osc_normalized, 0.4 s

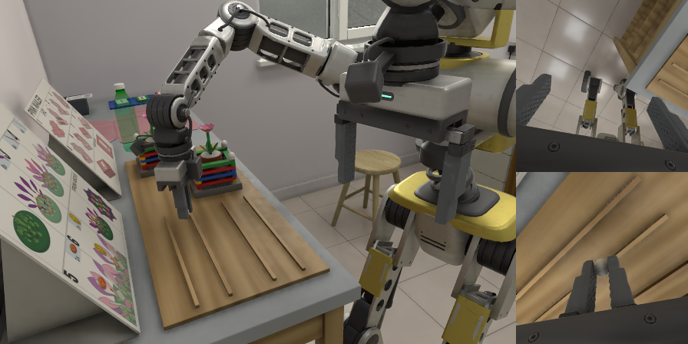R 495 -292 959, 1 0 -100, -72 -69 0, 15. L 447 140 1152, 0 0 -100, 0 -100 0, 110. Base. Camera 770 339 1355, -54 -72 -43, -78 62 -7

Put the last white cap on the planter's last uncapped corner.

[-0.327, -0.501, 0.265, 0.000, 0.000, 0.000, 1.00, 0.000, 0.000, 0.000, 0.000, 0.000, 0.000, -1.00, 0.000, 0.000, 0.000]
